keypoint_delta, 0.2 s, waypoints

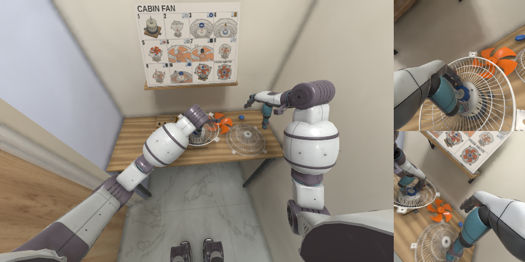R 290 454 465, 1 99 12, -37 -11 92, 119, tips 21 -14 152, 30 130 154, 6 130 155. L 0 609 501, -1 100 0, 14 0 -99, 46, tips 27 -24 153, 34 -91 154, 8 -89 154. Base. Head -5 51. Camera 731, 0 78 63, 100 0 0

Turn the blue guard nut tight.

R500500500501500500500501500t500500500i500500500m500500500 L500501500491499515513499485t493473493i499515497m500511496 B500500500 E500500
